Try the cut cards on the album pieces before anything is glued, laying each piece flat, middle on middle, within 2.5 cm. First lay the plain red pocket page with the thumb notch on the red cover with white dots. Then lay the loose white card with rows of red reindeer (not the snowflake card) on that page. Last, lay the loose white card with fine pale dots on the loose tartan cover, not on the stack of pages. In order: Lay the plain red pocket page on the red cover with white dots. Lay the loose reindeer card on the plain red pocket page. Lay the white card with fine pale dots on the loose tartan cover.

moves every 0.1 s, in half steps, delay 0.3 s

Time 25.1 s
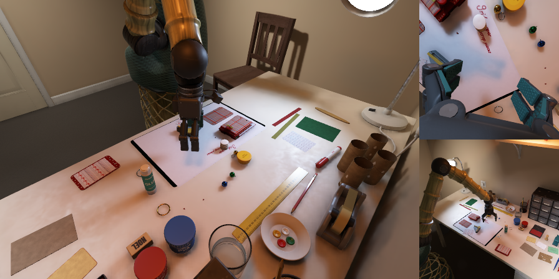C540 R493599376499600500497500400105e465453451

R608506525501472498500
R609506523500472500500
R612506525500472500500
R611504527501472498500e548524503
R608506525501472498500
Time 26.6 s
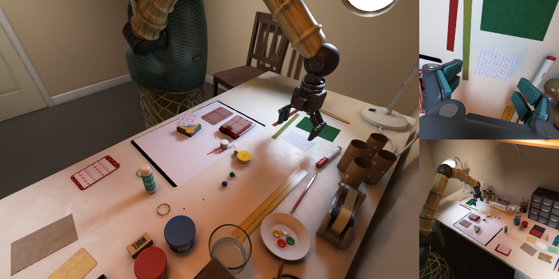C540 R580608395499600500565500424105e506479453

hold
hold
R492510497500502500500
R485522493500506500500
R487528491500506500500
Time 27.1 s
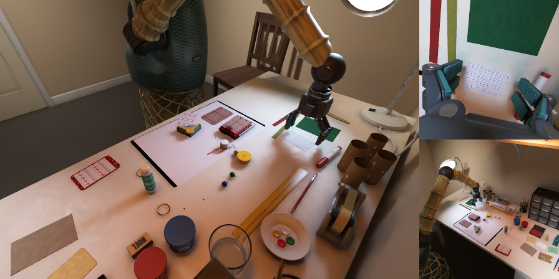C540 R584613395500600500565500424105e508481452

R492524495500504500500
R496520499
R499516502
R500510500
hold
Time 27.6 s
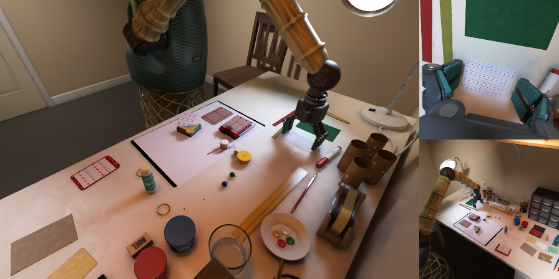C540 R581618394500600500562500422105e509484450

hold
R500502500498500499495
R500500500498500499490
R500500500497500501492
R500498500499500502489
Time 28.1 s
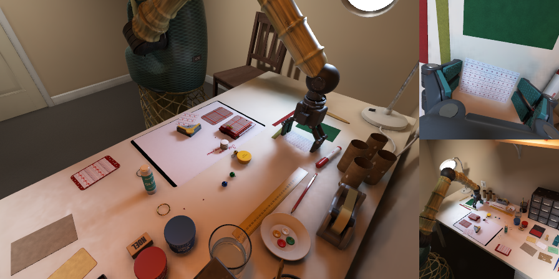C540 R581620394500600501562500422106e509484449

hold
R500496500498500499485
hold
R501504498500500500491
R501502498
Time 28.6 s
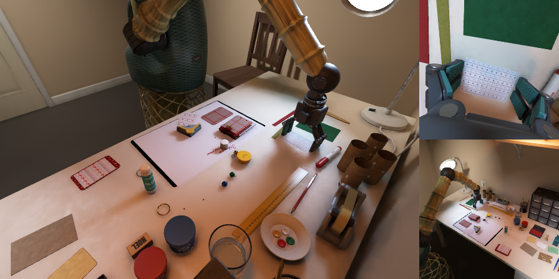C540 R581618394500600500562500422093e509484450

R500504500498500499492
R499504502
R500504500500502500492
hold
R500504500499500502490
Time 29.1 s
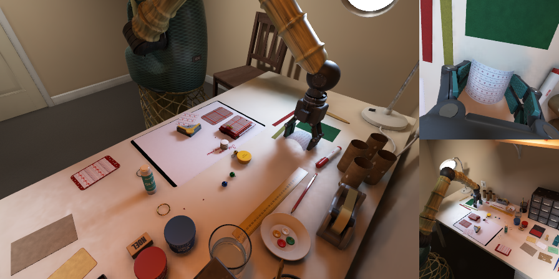C540 R581617394500600500563500422080e508483450

R499502502
R500502500500500500507
R500496500
R500488500
R501474503
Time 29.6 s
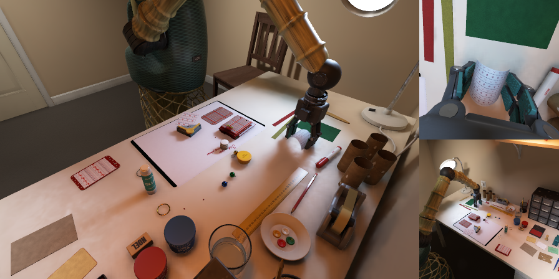C540 R581617394500600500562500422066e508483450

R501466503
R500476500
hold
hold
R500500500
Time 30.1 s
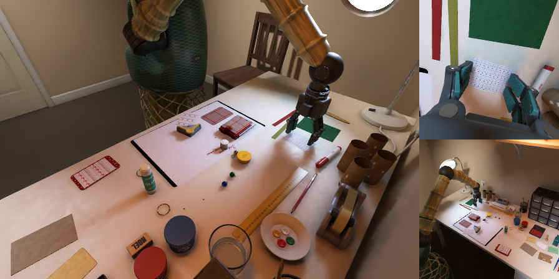C540 R581611394500600500562500422074e506480452

hold
R495492504500504500500
R487480508500510500500
R472470518498518499500
R456466524498526499500
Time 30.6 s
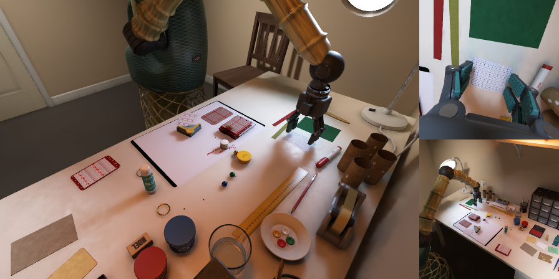C540 R581611394500600500561500421074e506479452

R444468531500530500500e478454548
R438472533502532501500
R434478539502532501500
R433484537500534500500
R433490537500534500500
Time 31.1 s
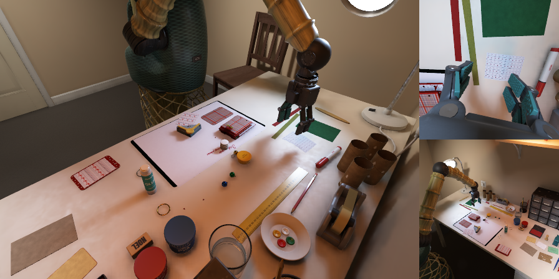C540 R569603401500600500541500409074e500468462

R434494539502534501500
R432498539502536501500
R433500537500536500500e476470537
R432500539499536502500e470470528
R433498537502536501500e472474532
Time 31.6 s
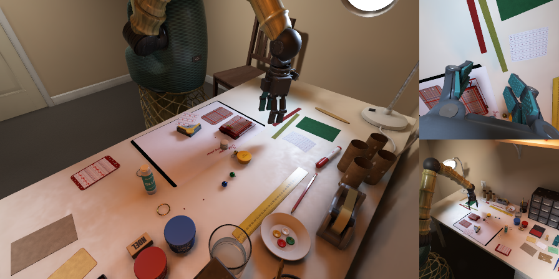C540 R551601411501600500510500400074e493458474

R433500537502536501500e479478539
R432502539502536501500e482480543
R432502539500536500500e475478531
R432504539500536500500e466476519
R433508537502536501500e470480516
